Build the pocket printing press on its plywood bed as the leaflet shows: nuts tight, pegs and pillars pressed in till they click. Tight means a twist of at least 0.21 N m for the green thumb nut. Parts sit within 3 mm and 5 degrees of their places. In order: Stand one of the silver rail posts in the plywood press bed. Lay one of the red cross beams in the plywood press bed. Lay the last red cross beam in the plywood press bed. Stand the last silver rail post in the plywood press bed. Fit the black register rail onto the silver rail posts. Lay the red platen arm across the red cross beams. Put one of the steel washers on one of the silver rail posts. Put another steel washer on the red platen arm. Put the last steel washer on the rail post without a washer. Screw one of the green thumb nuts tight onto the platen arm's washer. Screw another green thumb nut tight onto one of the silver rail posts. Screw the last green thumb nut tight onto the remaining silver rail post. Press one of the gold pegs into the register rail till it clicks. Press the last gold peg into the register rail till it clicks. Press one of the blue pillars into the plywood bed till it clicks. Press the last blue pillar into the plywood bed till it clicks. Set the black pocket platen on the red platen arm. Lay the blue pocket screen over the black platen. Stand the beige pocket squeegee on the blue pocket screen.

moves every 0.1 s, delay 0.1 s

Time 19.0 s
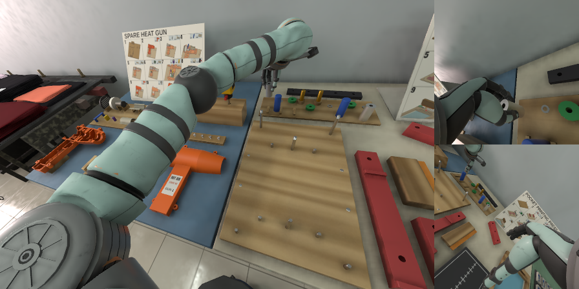C546 R614541270500600500527500596081t513490603i518589604m503590605e614522178 L536581390500600500533500406015t513476604i520449605m505447606e481540325 E536535

hold
Lt500488497i499505499
L498498498
L497497497t500487496
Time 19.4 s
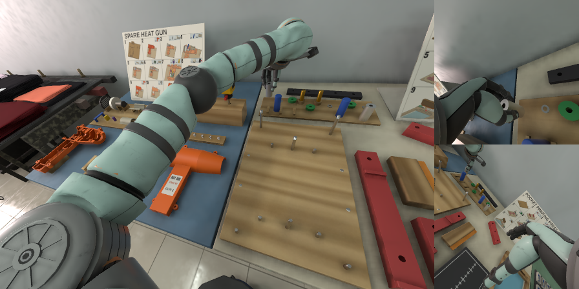C546 R614541270500600500527500596081t513490603i518589604m503590605e614522178 L536581390500600500533500406015t513476605i520449605m505447606e481540325 E536535

Li499505498
L497498498
L497498498
hold
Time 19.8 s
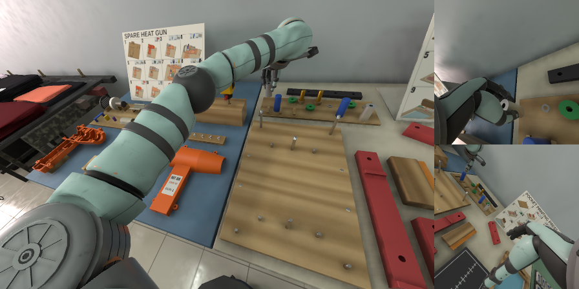C546 R614541270500600500527500596081t513490603i518589604m503590605e614522178 L535580390500600500533500406015t513476604i520449605m505447606e480539325 E536535

hold
L498492496
L496481492
L492475481e485484504
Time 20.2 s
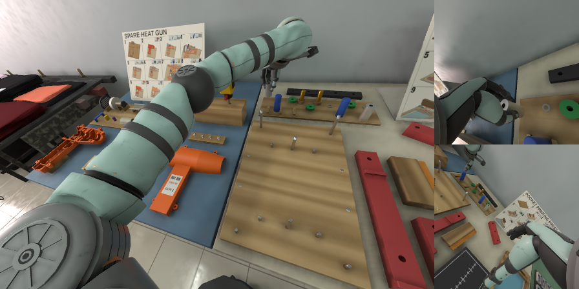C546 R614541270500600500527500596081t513490603i518589604m503590605e614522178 L535580390500600500533500406015t513476604i520449605m505447606e479539326 E536535

L487475467500500501500e473480506
L483477458
L482479455500499501500
L482484454500499502500
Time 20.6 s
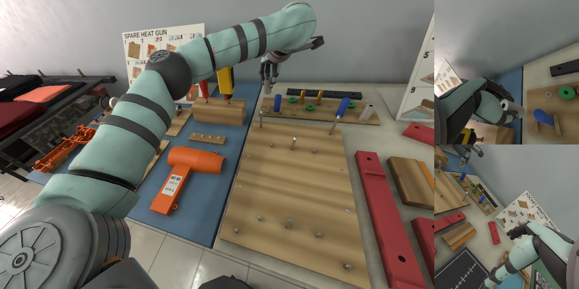C546 R614541270500600500527500596081t513490603i518589604m503590605e614522178 L531570377499600501533501406015t513476604i520449605m505447606e467531328 E536535

L483491453
L484497459499500502500
L487501468
L492502480
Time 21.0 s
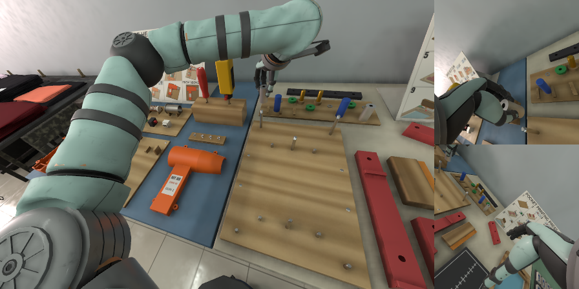C546 R614541270500600500527500596081t513490603i518589604m503590605e614522178 L524566358498600503533503406015t513476604i520449605m505447606e457522328 E536535

L496502492499499501500
L498502498
hold
L499499499499500500500
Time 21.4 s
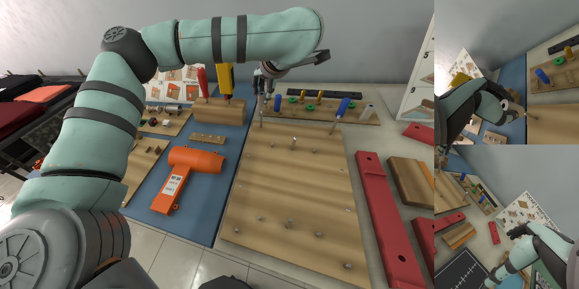C546 R614541270500600500527500596081t513490603i518589604m503590605e614522178 L522567353497600502534503406015t513476604i520449605m505447606e456520328 E536535

Lt501487497m500508497
hold
hold
hold
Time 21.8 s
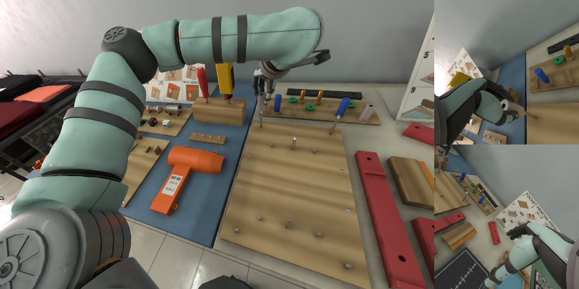C546 R614541270500600500527500596081t513490603i518589604m503590605e614522178 L522567353497600501534502406015t513476605i520449605m505447606e456520328 E536535

hold
hold
L500498500
hold
hold
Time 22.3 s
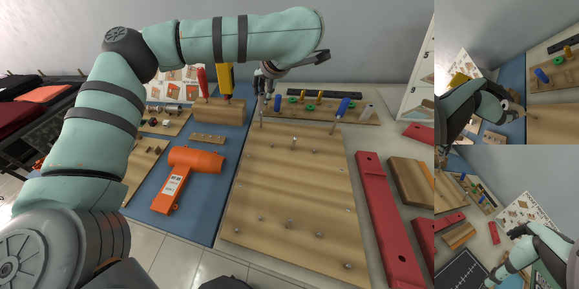C546 R614541270500600500527500596081t513490603i518589604m503590605e614522178 L522567353497600501534502406015t513476605i520449605m506447606e456520328 E536535

hold
L499500500499500501500
L499502501497500501500
L499503501
L499502500
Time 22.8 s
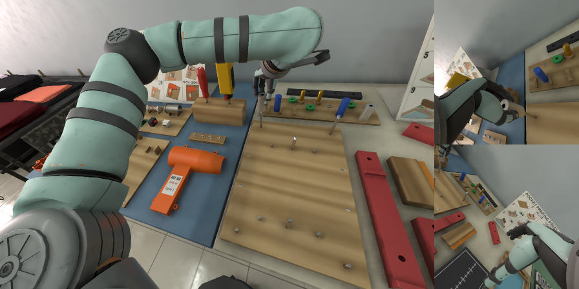C546 R614541270500600500527500596081t513490603i518589604m503590605e614522178 L522568354496600499534500406015t513476605i520449605m506447606e456521328 E536535

L499502499
L499503499
L499503499
L499503499
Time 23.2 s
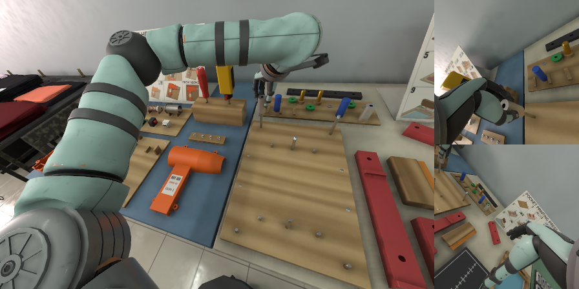C546 R614541270500600500527500596081t513490603i518589604m503590605e614522178 L522570354496600499534500406015t513476605i520449605m506447606e457522328 E536535

L499504500
L499503500
L498502499t502487496i499504499m499509496
hold
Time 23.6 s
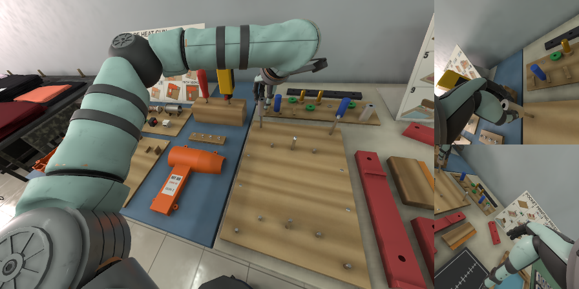C546 R614541270500600500527500596081t513490603i518589604m503590605e614522178 L522572354495600499534500406015t513476605i520449605m506447606e457523329 E536535

hold
hold
L499504499
L499510499
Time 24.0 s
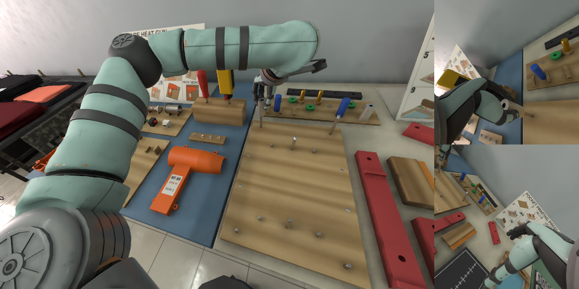C546 R614541270500600500527500596081t513490603i518589604m503590605e614522178 L522573354496600499534500406015t514476605i520449605m505447605e456523329 E536535

L499516500
L499520500
L499520499
L499518499t499487496m500508497
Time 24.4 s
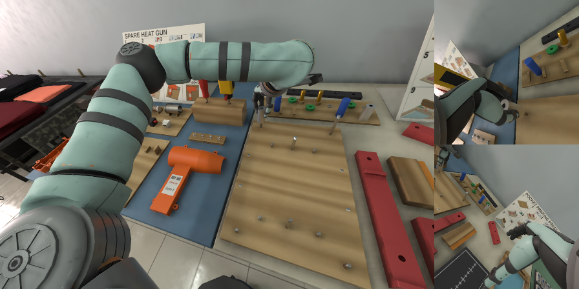C546 R614541270500600500527500596081t513490603i518589604m503590605e614522178 L522581354495600499534500406015t514476605i520449605m505447605e457527330 E536535

L499513500
L499508500
hold
L499500499
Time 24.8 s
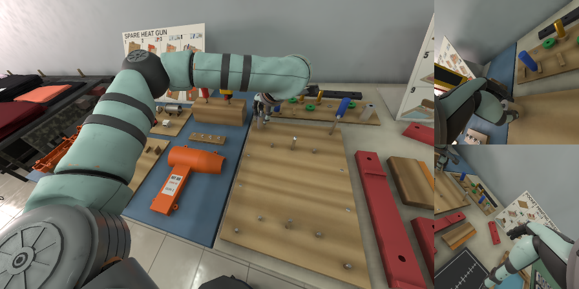C546 R614541270500600500527500596081t513490603i518589604m503590605e614522178 L522586354495600499534500406015t513476605i520449605m505447605e457530330 E536535

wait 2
Lt500490497i500503499m500506497
Lt500497499i500501500m500502499
Lt500501500i500499500m500499500
Lt500501500i500499500m500499500
Lt500502500i500498500m500498500
Lt500502500i500497500m500498500
Lt500505500i500493500m500494500
Lt500507500i500491500m500492500
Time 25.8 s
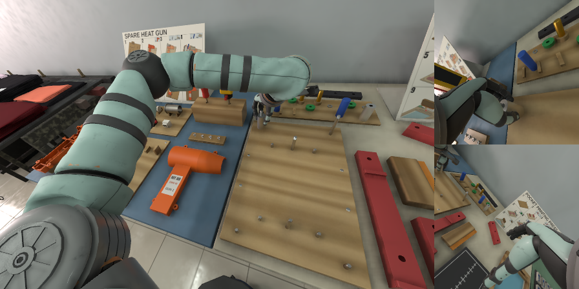C546 R614541270500600500527500596081t513490603i518589604m503590605e614522178 L522587354496600499534500406020t513478605i520447605m505445606e457531330 E536535

Lt500505500
Li500496500
Li500498500
hold
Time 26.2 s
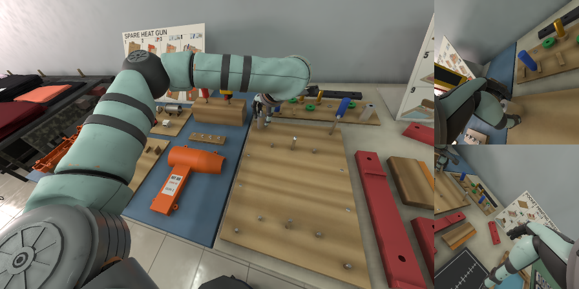C546 R614541270500600500527500596081t513490603i518589604m503590605e614522178 L522587354496600499534500406035t513485605i520437605m505437606e457530330 E536535

L499497500
L499489499
L499480499
L499472499
L498468499
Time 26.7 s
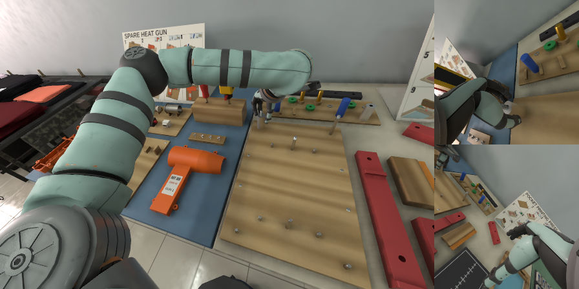C546 R614541270500600500527500596081t513490603i518589604m503590605e614522178 L522583354496600499534500406035t513485605i520437605m505436606e457528330 E536535

L499471500e501490497
L499477500e502494498
L499487499e502497499
Le502501500
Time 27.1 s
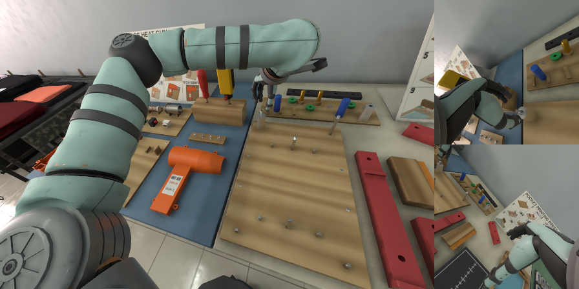C546 R614541270500600500527500596081t513490603i518589604m503590605e614522178 L522571354496600499534500406035t513485605i520437605m505436606e457523328 E536535

hold
hold
hold
B497495500
